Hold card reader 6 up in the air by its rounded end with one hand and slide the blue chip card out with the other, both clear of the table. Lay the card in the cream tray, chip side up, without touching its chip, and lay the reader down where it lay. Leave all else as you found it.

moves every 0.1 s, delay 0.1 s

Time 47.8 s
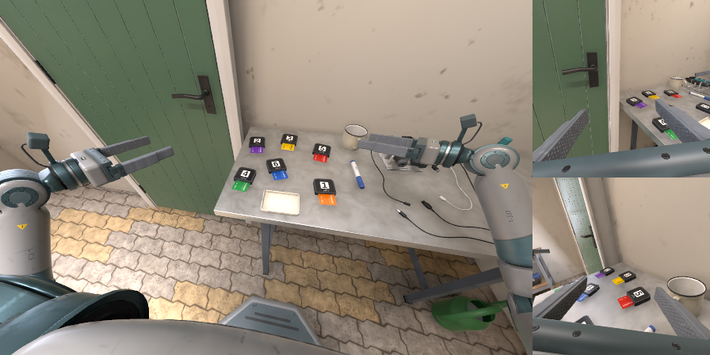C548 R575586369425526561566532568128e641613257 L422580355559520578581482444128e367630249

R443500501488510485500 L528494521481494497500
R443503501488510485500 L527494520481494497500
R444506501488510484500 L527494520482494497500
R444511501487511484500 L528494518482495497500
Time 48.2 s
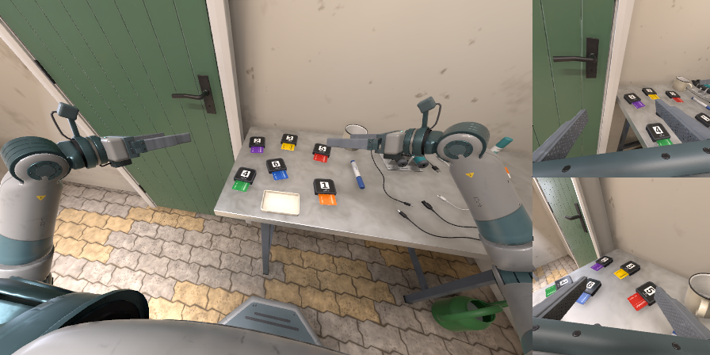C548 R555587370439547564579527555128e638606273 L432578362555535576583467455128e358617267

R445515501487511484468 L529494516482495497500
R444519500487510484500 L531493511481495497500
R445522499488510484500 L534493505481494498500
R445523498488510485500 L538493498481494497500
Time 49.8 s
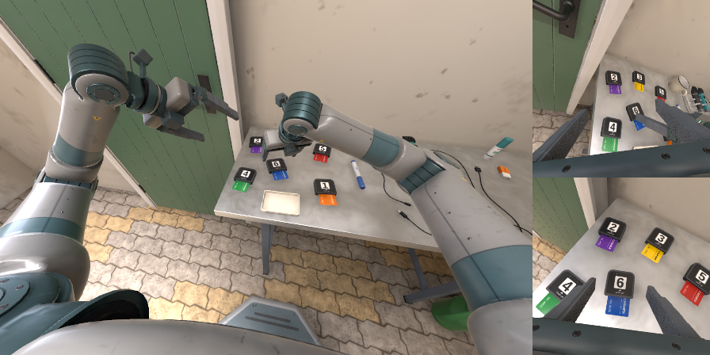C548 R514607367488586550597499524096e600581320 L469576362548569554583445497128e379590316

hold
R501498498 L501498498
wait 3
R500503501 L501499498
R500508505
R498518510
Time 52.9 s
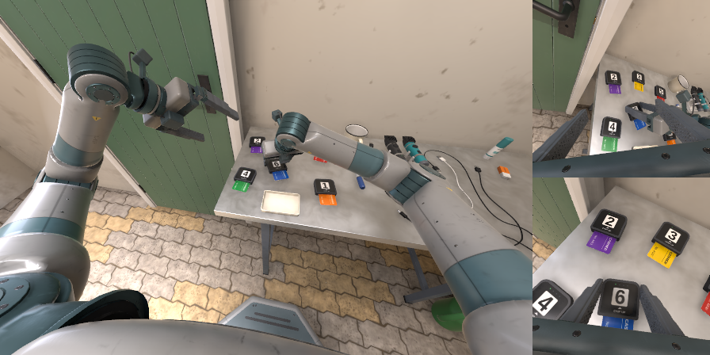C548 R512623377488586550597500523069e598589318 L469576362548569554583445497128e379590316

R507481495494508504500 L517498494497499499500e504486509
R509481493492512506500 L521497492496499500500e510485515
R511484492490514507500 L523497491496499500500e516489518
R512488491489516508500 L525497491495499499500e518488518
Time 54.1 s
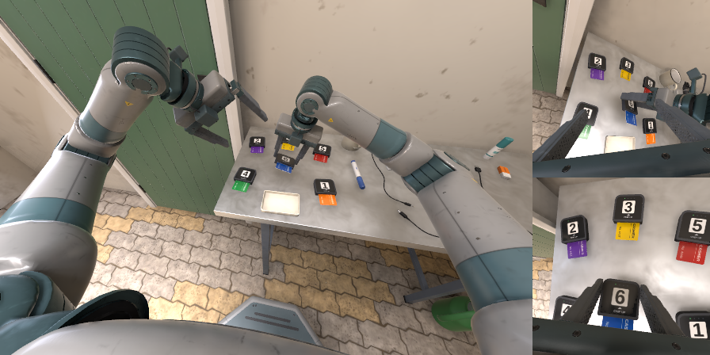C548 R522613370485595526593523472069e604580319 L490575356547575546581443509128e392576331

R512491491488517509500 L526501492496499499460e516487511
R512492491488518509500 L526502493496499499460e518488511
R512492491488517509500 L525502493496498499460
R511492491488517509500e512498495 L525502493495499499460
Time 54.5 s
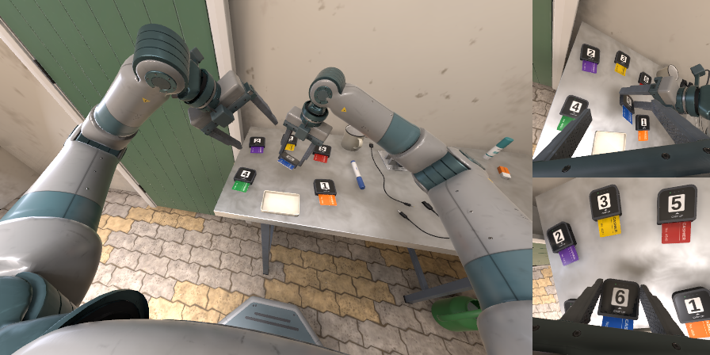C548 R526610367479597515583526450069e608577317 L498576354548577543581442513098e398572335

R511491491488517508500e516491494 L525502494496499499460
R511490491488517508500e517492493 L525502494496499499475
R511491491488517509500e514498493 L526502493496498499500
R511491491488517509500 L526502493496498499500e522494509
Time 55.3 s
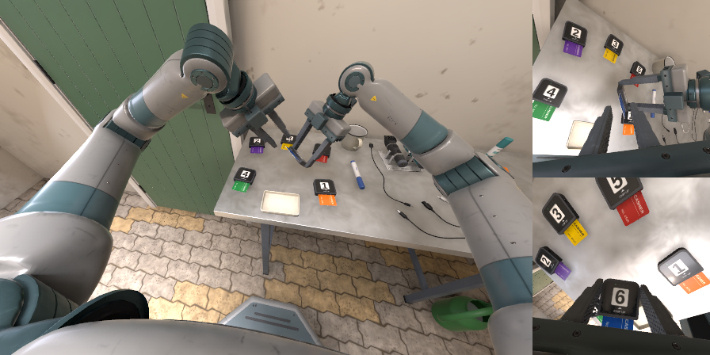C548 R528602364463593500550520416069e612574314 L510575352548580536579443522034e408565345

R505495496494508504500 L511501497
R503496497497504502500 L506500498499500500500
hold
hold
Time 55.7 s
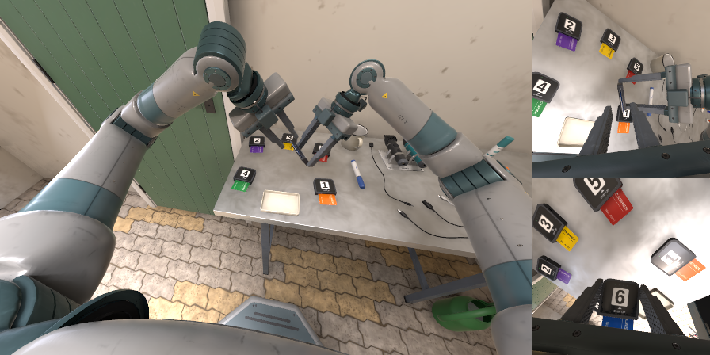C548 R530600363457590497539515409069e614575312 L514575352548581534579443524034e412564346

hold
hold
hold
R499499499
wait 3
L501501500
L503504501
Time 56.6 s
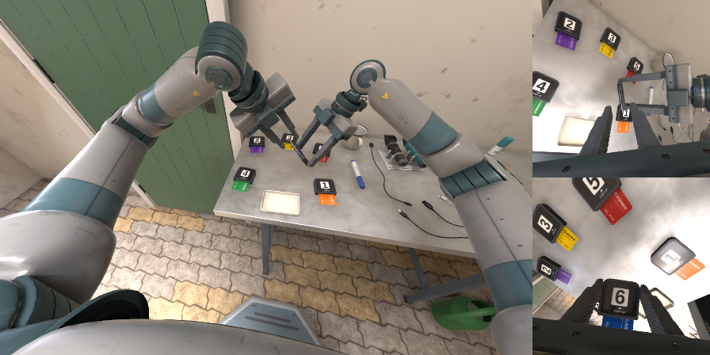C548 R530600363457590497539515409069e614575312 L514575352548581534579443524034e412564347

L506510504
L509515506
L511517507
L511517507
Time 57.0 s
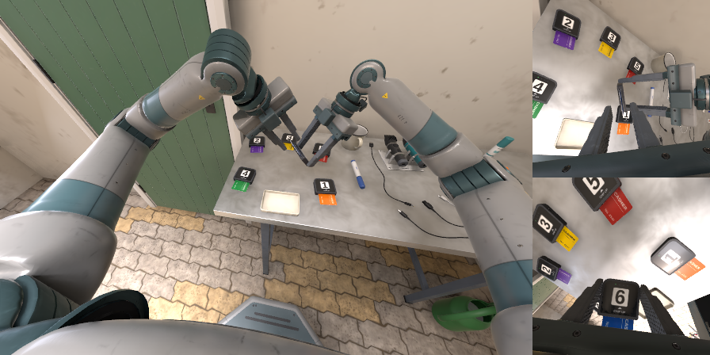C548 R530600363457590497539515409069e614575312 L516578353548581534579443524034e413566347

L510516506
L508513505
L506509503
L504506502
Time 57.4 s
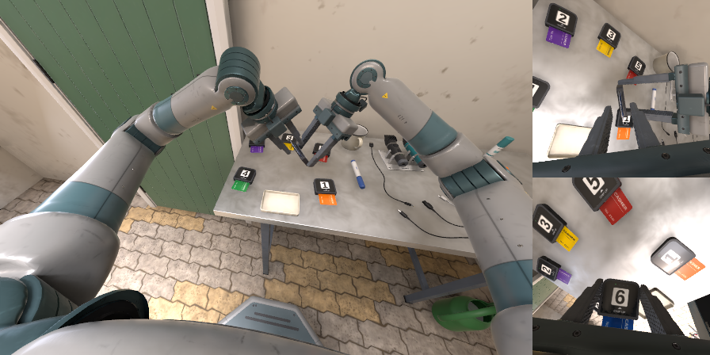C548 R529600363457590497539515409069e614575312 L519584356548581534579443524034e415571346

hold
hold
hold
L500499499500500500466
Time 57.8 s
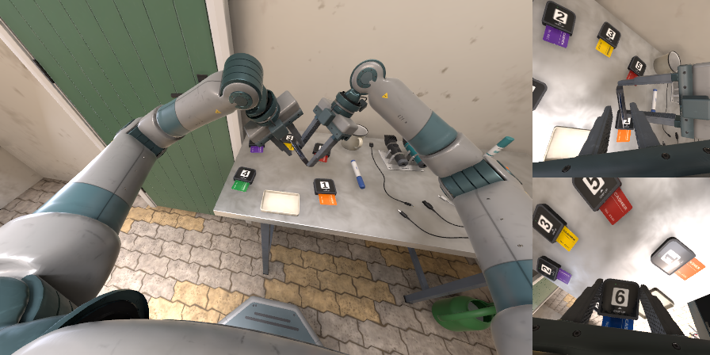C548 R530600363457590497539515409069e614575312 L520585356548581534579443524034e415572346

hold
hold
hold
hold
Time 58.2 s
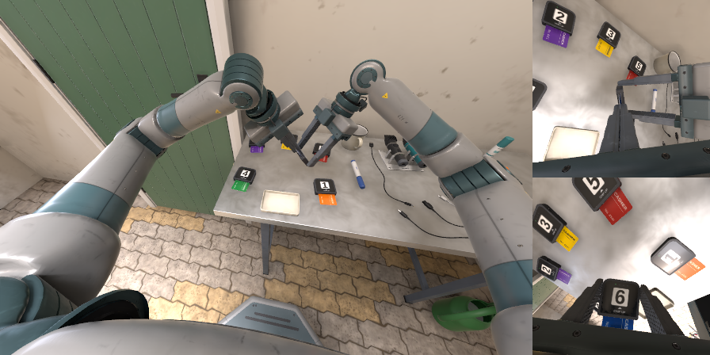C548 R530600363457590497539515409069e614575312 L520585356548581534579443524000e415572346

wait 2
L499498498
L497495497
L494490495
R500499499500501500500 L491484493
L487478490
L485474487
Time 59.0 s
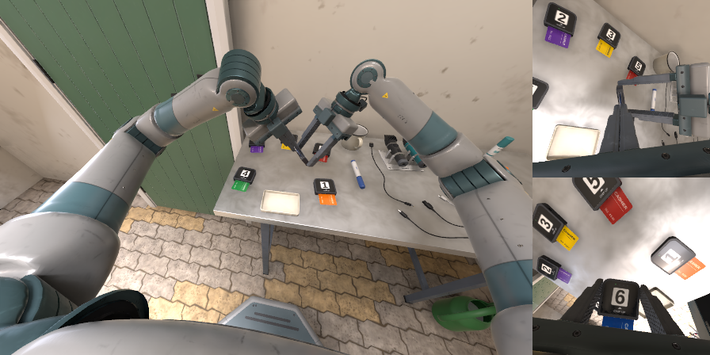C548 R529600363457590497539515409069e614575312 L519583355548581534579443524000e415570346

L483474483500501500500
L484479478499504499500
R499500500502499499500 L486491470498509498500
R497500501503496498500 L489502463496514496500
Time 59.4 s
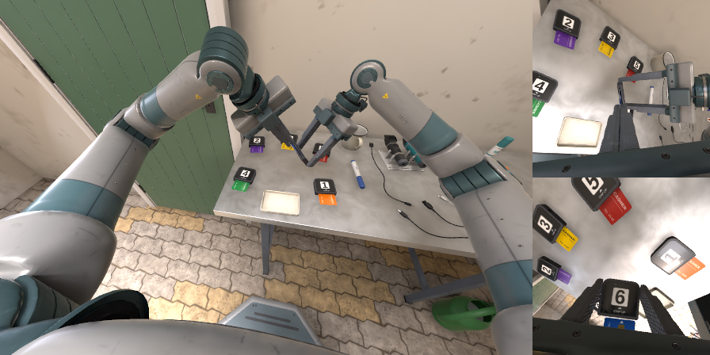C548 R529600363457590497538515409069e614575312 L514575351549581533579443523000e412565346

R495501504505492496500 L492515458495518495500
R492502506507489495500 L494524458494521494500
R490503508509487493500 L495535464494522494500
R489504510511485492500 L497542473494522493500
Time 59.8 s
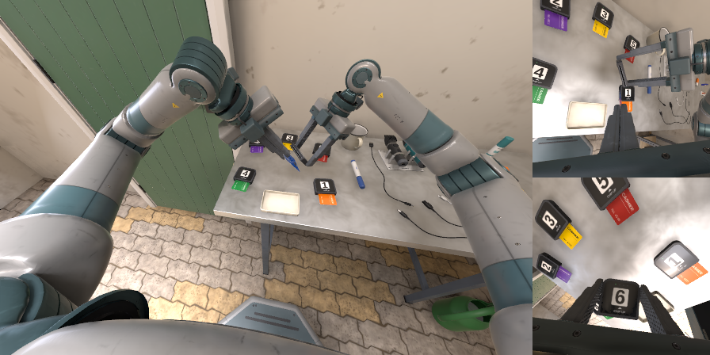C548 R528600364461592498545518413069e612574314 L511579338558579520579440511000e404572343

R489504511512484492500 L498546482494521493500
R489504511512483492500 L499546490495519494500e475545471
R489504511512483492500 L500537494496515495500
R489504510512483492500 L500527496498511497500
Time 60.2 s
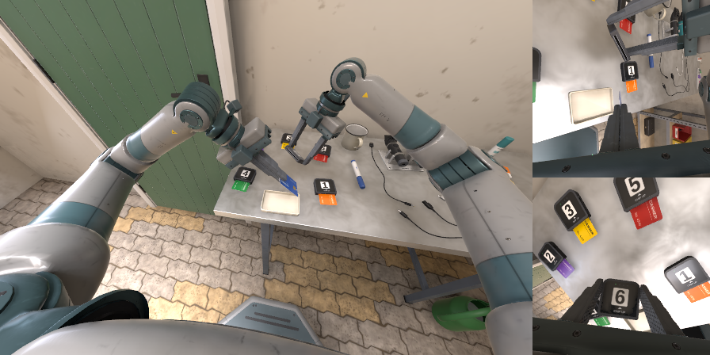C548 R530605366469595504562523425069e613574316 L516597329566575499575434496000e401592331

R489504510512484492500
R489504511512484492500 L500506498
R489503511512483491500
R488503511512483491500
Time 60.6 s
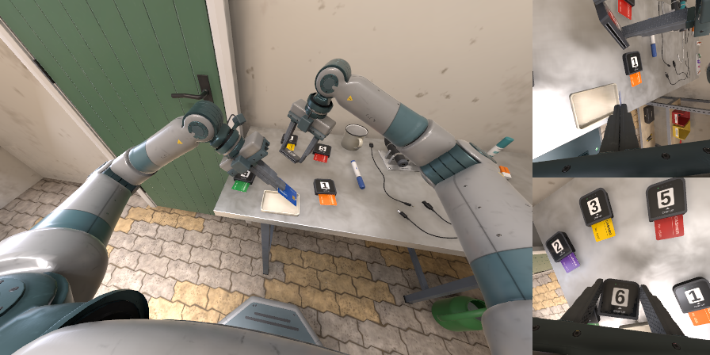C548 R526608370476596512578526443069e609572318 L516604328568573491572432491000e398598327

R488503511512483491500
R488503511512483492500
R488503511512483492500 L501499499
R488503511512484492500
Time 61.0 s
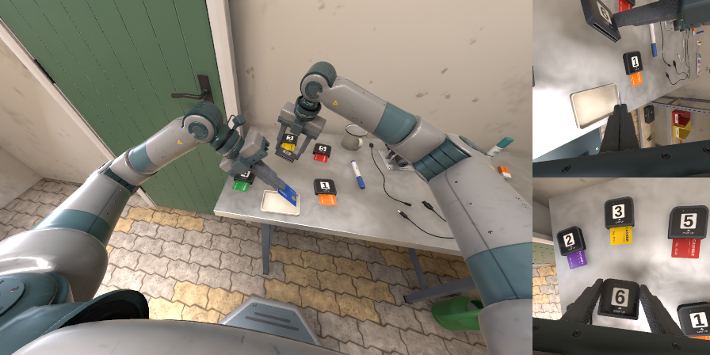C548 R522609374483596521590524463069e604570320 L516604328568573491573432491000e398598327

R489502511512485493500
R490502510511486493500
R492501507508489495500
R494500504506492496500
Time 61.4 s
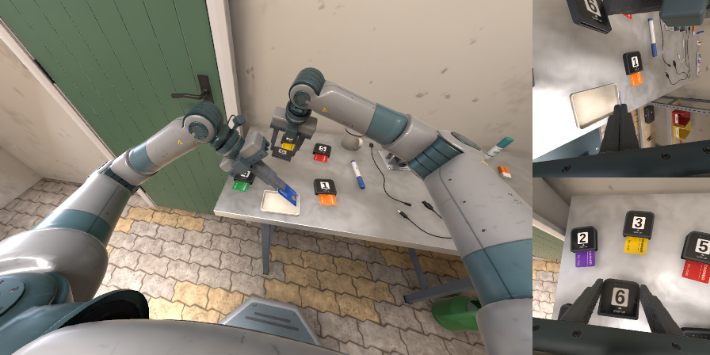C548 R518610378487594531597519483069e601569322 L516604328568573491573432491000e398598327

R497499502
hold
R500499499500499500500
hold
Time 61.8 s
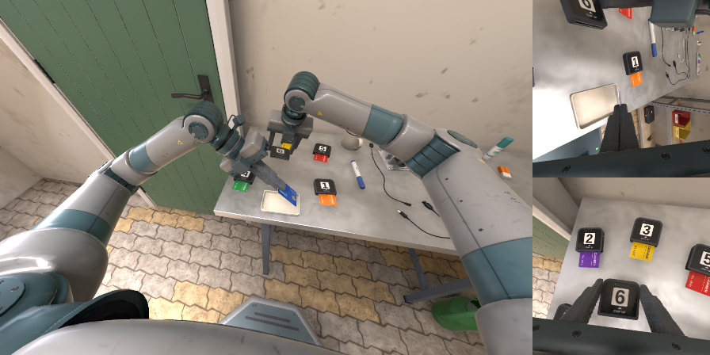C548 R516611379488593535598516491069e600568322 L516604328568573491573432491000e398598327

hold
R501499499
L501501499
L501504499
L501509499
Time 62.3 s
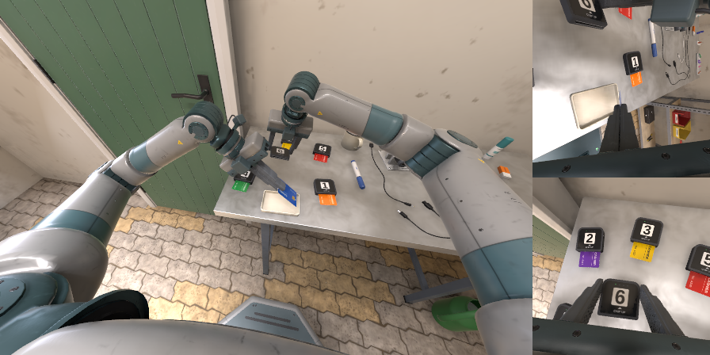C548 R516611379488593535598516491069e600568322 L516604328568573491573432490000e398598327

L502514499
L502516499
L502516499
L501512500500500500500
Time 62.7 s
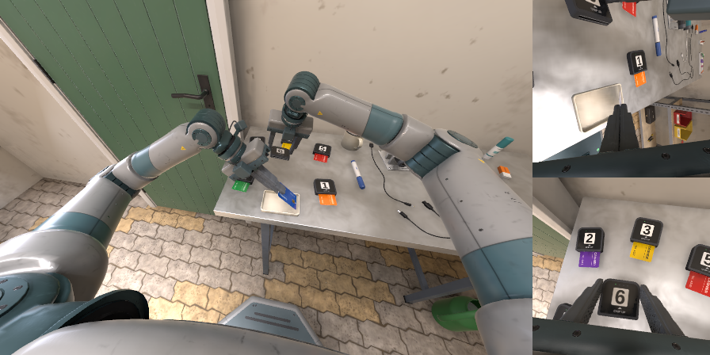C548 R516611379488593535598516491069e600568322 L517609328568573491573432491000e398600325

L501508499
L500504499500500500520
hold
L501500499
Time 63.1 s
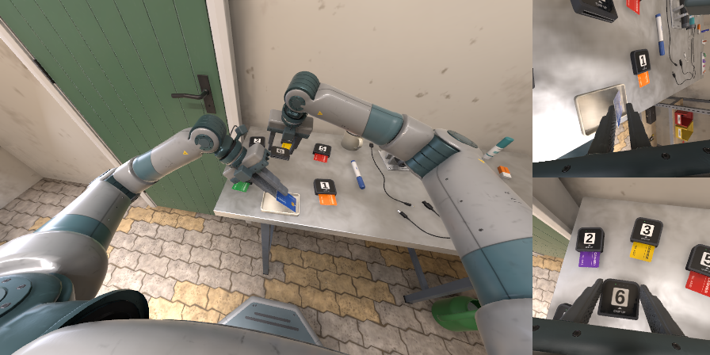C548 R516611379488593535598516491069e600568322 L517612328568573491572432491020e397602324

hold
hold
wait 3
L498503499
L496507499
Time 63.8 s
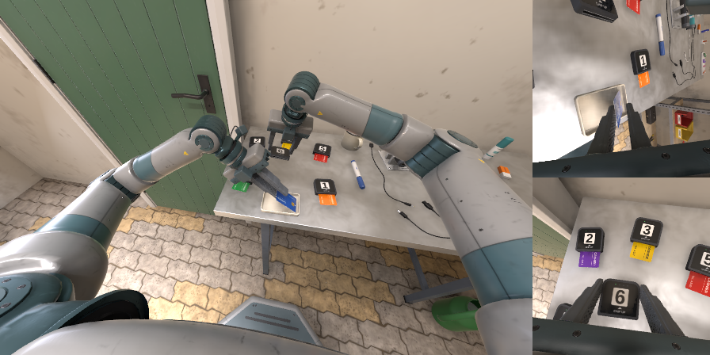C548 R516611379488593535598516491069e600568322 L517612328568573491572432491020e397603324

L493513500
L491518500
R500500498501499499500 L489519501
R499501498503497498500 L488516501
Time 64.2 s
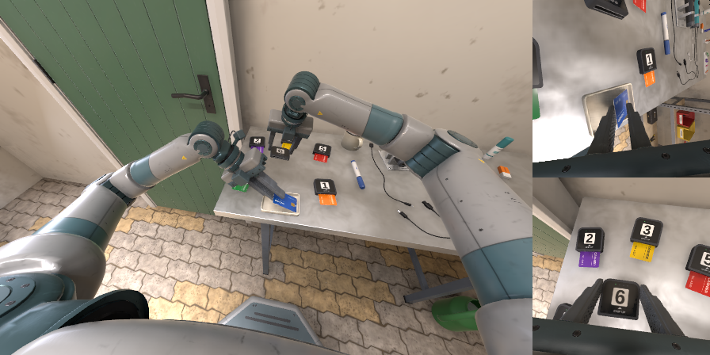C548 R516611379487593535598516491069e600568322 L514617329568573491572432491020e395604321

R497503496505493497500 L487509501
R496505496507490495500 L487501501
R495508495509488494500 L484491501
R493509494510486493500 L481481502
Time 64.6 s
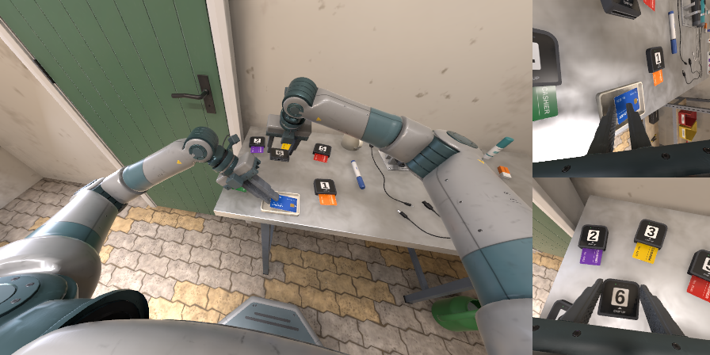C548 R515612379488591539599512500069e601569322 L510620329568573491572432491020e390605317

R493511494510486493500 L475469503
R493512494509486493500 L471460503
R495515495507489495500 L468453504
R497516496506491496500 L468452503499500500524
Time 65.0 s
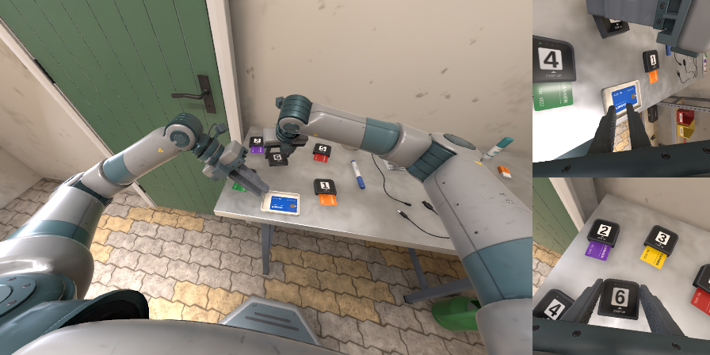C548 R513616377489587548598503517069e601570322 L501610330568573492572432491020e383599315

R498516497 L473459503
R499514498 L480469502
R500510498 L488482500
R501506499500500500527 L495491499500501500500
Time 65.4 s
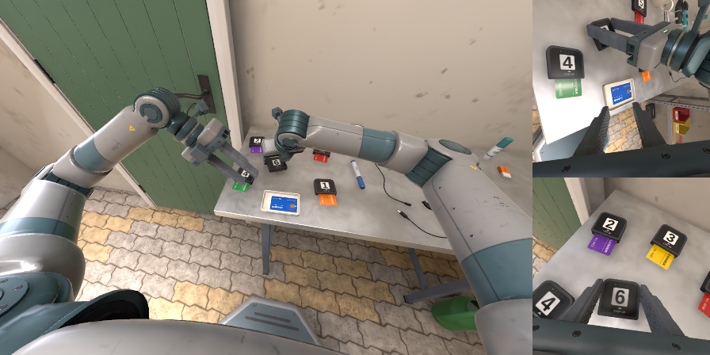C548 R512622377488585550597500523069e602573321 L492597332568573491572432491044e377590314

hold
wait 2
L501499499
hold
hold
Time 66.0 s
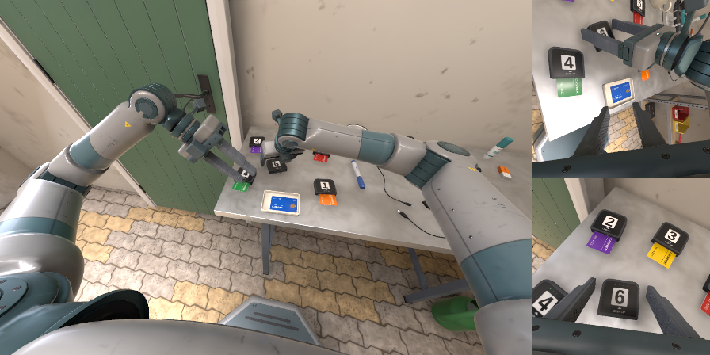C548 R512623377488586550597500523096e602575321 L491596332568573491572431491044e376588314

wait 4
R502495496
R502490494
R503479489
R504469484
R505457478
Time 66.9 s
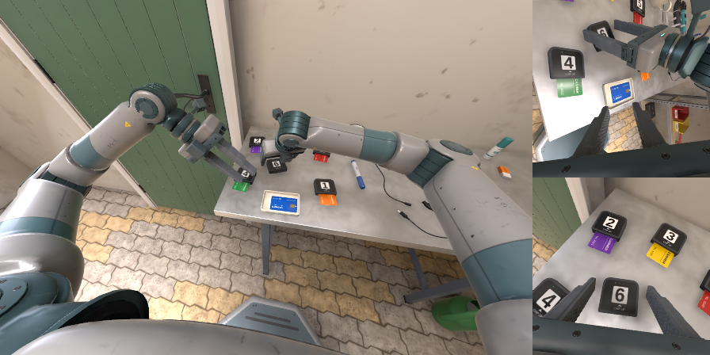C548 R512620375488586550597500523096e603573321 L491596332568573491572431491044e376588314

R506449475
R506445475
R506448476
R505459481
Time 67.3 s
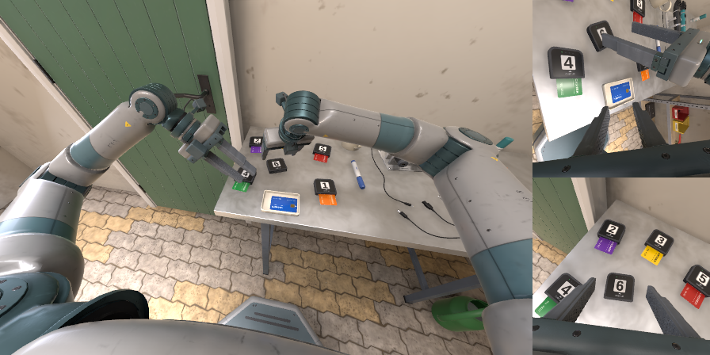C548 R514605368488585551597500523096e605565321 L491596332568573491572431491044e376588314

R503471486e503480500
R502484492
hold
hold
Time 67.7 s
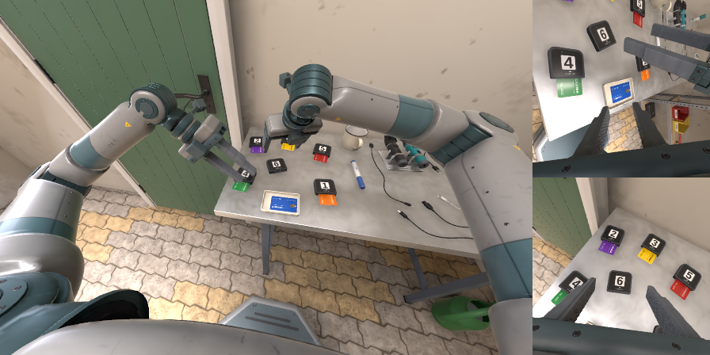C548 R515594363488585551597500523096e606557321 L491596332568573491572431491044e376588314

R501498499
hold
hold
hold
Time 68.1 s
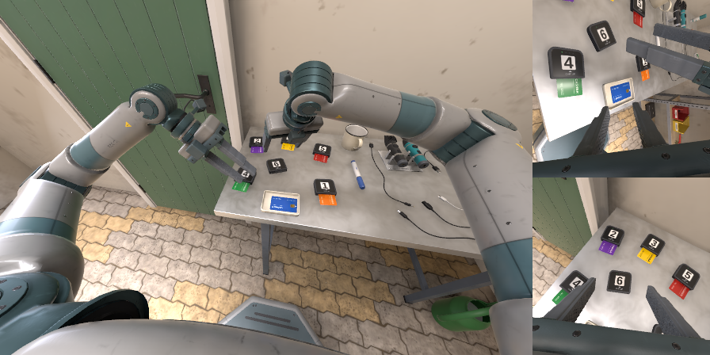C548 R516594363488586550597500523096e605556321 L491596332568573491572431491044e376588314

hold
hold
hold
hold
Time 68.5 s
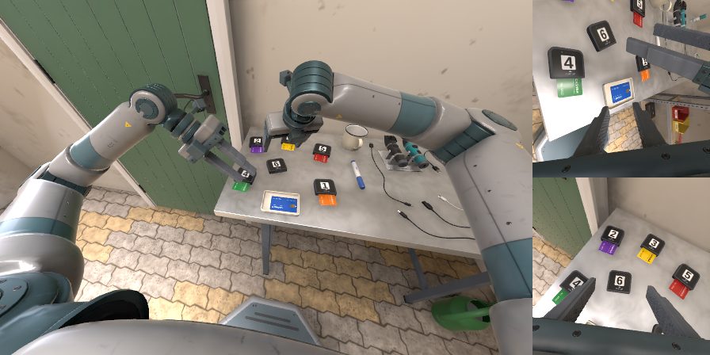C548 R516594363488586550597500523096e605556321 L491596332568573491572431491044e376588314

hold
hold
hold
hold
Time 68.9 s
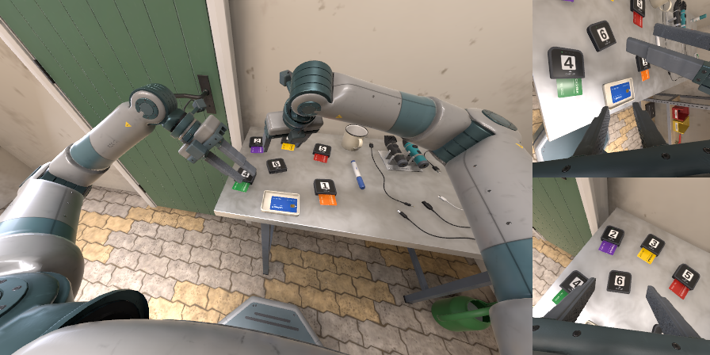C548 R516594363488586550597500523096e605556321 L491596332568573491572431491044e376588314

done
